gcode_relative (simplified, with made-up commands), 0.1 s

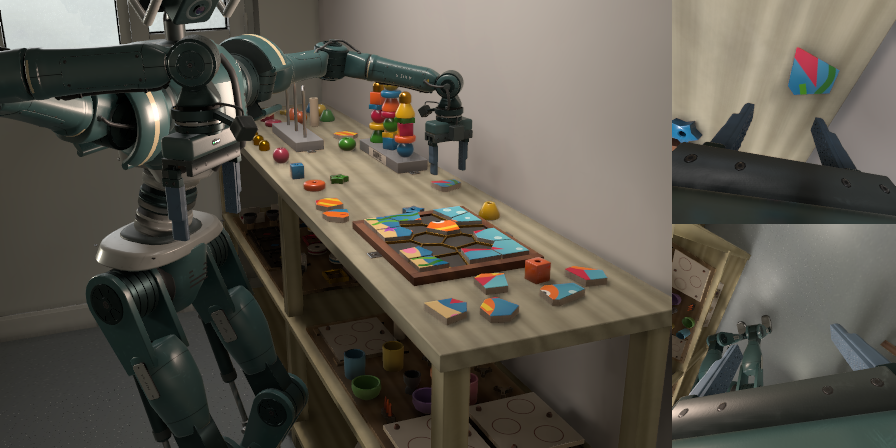R 357 -394 260, 0 0 -100, 0 -100 0, 110. L 366 607 71, 0 0 -100, 62 78 0, 72. Base. Camera 962 -1209 597, -42 84 -33, 90 44 -3

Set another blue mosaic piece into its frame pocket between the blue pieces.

T2 G91 G1 X-3.9 Y13.1 Z-5.8
